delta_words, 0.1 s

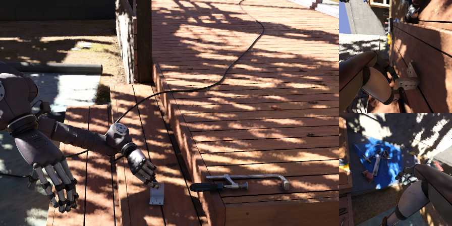R -262 547 1026, 0 100 0, 79 0 -61, 114, tips 15 -24 137, 21 109 141, 4 109 141, -13 110 136, -28 111 118. L -47 883 1740, 74 66 -11, 4 12 99, 5, tips 15 -26 139, 15 -58 141, 7 -35 80, -9 -32 70, -22 -32 62. Camera 942, 0 33 95, 100 -1 0

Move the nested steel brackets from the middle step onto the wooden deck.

R right 0 tipaway 0 L down 1 tipaway 0 close 2t500498501i500503500m500500500r500500500l500500500
